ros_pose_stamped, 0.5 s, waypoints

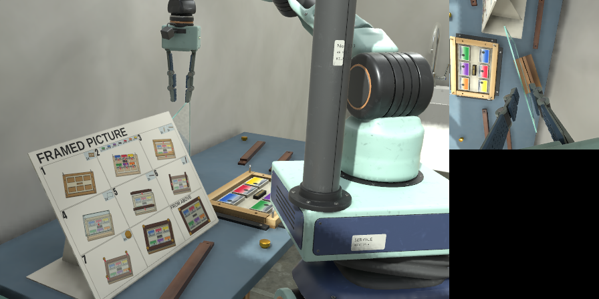R 625 300 267, -1 2 -100, 24 97 1, 27. Base. Camera -718 364 516, 95 -13 -29, -13 -99 2
pose: {position: {x: 0.6249, y: 0.2999, z: 0.2670}, orientation: {x: -0.121, y: -0.993, z: -0.008, w: 0.005}}
gripper: {position: 0.0273}
base: {forward: 0.0000, left: 0.0000, turn_left: 0.000}

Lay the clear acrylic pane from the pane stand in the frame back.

pose: {position: {x: 0.6192, y: 0.2991, z: 0.2272}, orientation: {x: -0.121, y: -0.993, z: -0.003, w: 0.004}}
